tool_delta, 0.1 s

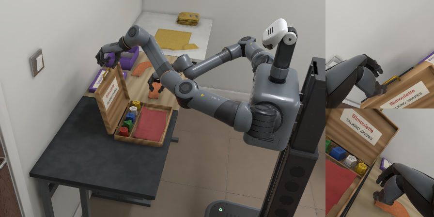R 16 1014 1594, -16 99 1, -96 -16 23, 24, tips 17 27 123, 25 67 125, 6 67 125, -13 40 67. L -211 784 1432, -20 98 4, 96 21 -18, 34, tips 17 -22 124, 26 -72 125, 6 -72 125, -13 -40 66. Base. Camera 1102, 3 58 81, 100 -5 0

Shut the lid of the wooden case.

R500500500500500500501t500500500i500500500m500499500r500500500 L501496501501500500499t500501500i500500500r500500499 B500500500
